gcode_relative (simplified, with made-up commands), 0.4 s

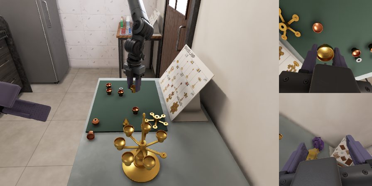R 398 -170 430, 89 42 -17, 38 -48 79, 94. L 252 364 142, 0 0 -100, -100 10 0, 38. Base. Camera 651 -263 597, -42 72 -55, 85 52 3

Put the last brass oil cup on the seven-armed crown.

T2 G91 G1 X71.0 Y-56.0 Z26.3 A0.0 B0.0 C0.0 S28.9
